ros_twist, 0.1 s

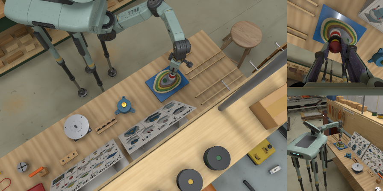R 684 -214 204, -1 1 -100, -32 -95 0, 28. Base. Camera 594 -808 1412, -4 31 -95, 98 17 1

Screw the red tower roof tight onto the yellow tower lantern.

twist: {linear: {x: 0.000, y: 0.000, z: 0.000}, angular: {x: -0.01, y: -0.01, z: -1.53}}
gripper: {position: 0.018}
cmd_vel: {linear: {x: 0.000, y: 0.000}, angular: {z: 0.00}}
